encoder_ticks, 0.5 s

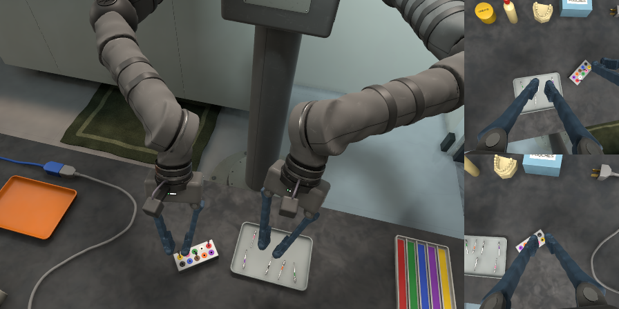R joints 84 12 -90 63 -133 78 -163, 740 -26 67, 41 11 -91, 25 -97 0, 14. L joints 89 33 -91 85 -130 81 -163, 698 152 109, 41 -10 -91, -25 -97 0, 14. Camera 977 159 722, -59 -18 -79, -31 95 1
3002,2189,1028,2761,539,2940,198,14,3055,2429,1013,3009,569,2969,192,14

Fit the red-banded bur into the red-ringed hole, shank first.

2985,2186,1024,2754,533,2920,206,14,3055,2429,1013,3009,570,2969,192,14
